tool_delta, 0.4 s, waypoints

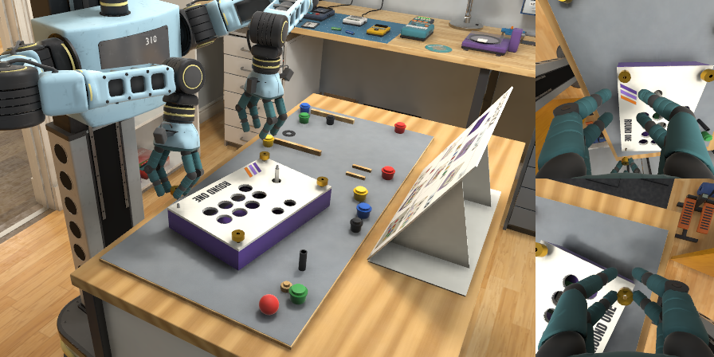R -168 562 882, -8 94 -34, -97 1 25, 18, tips 19 -17 131, 19 17 131, -19 18 131, -19 -17 131. L 0 523 1086, -6 100 -6, 74 0 -67, 34, tips 18 25 131, 19 -25 131, -19 -25 131, -19 25 131. Base. Camera 679, 2 52 86, 100 -3 0

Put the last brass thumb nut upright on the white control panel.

R491498518499499500501t500500500i500500500m500490497r500508498 L500500500i500500500m500501500r500499500 B500500500
